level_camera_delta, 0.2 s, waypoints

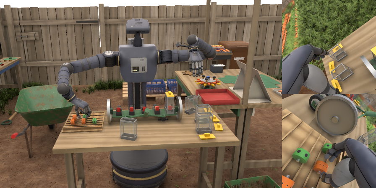R -383 693 1570, 0 100 0, 100 0 7, 33, tips 15 22 124, 24 70 125, 7 70 125, -10 40 66, -22 39 60. L 332 436 1668, 0 100 0, -7 0 100, 96, tips 15 12 123, 21 -106 124, 4 -106 125, -13 -107 122, -28 -104 102. Base. Camera 750, 0 33 94, 100 1 0

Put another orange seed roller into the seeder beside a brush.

R500515500500500500493t500503500i500495500m500495500r500500500l500500500 L500500500 B500500500
